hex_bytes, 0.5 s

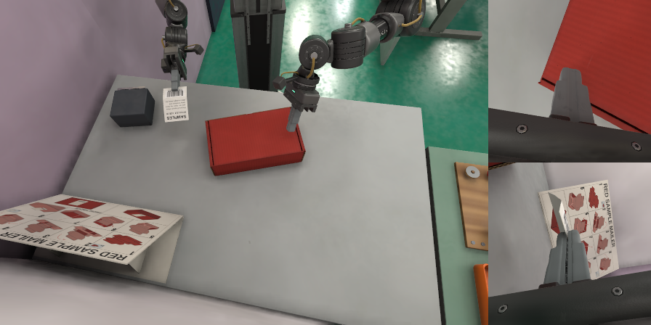R -260 665 553, 7 4 -100, 0 -100 -4, 0. L 99 667 398, -21 83 -52, -30 45 84, 0. Base. Camera 798, -5 92 40, 100 6 0

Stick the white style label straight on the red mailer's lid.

D1A82DAC98428657FAFFF800800800800800800FF9800800800
